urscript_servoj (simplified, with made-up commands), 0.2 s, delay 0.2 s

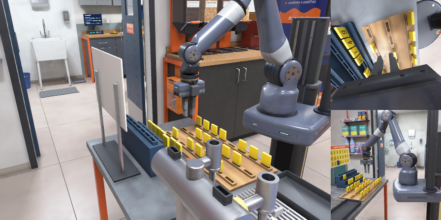R joints 28 31 99 0 50 -103, 415 -188 924, 1 0 -100, -96 26 -1, 20. Torso joints 501. Base. Camera 1112 414 1281, -65 -68 -35, -72 69 -1
servoj([0.4895, 0.5345, 1.7262, 0.0057, 0.8751, -1.7979])
rq_move(209)
set_torso([0.501])
set_base([0.000, 0.000, 0.0000])

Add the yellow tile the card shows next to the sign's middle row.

servoj([0.6855, 0.4791, 1.9207, 0.0008, 0.7389, -1.9910])
set_base([0.000, 0.000, -0.0004])
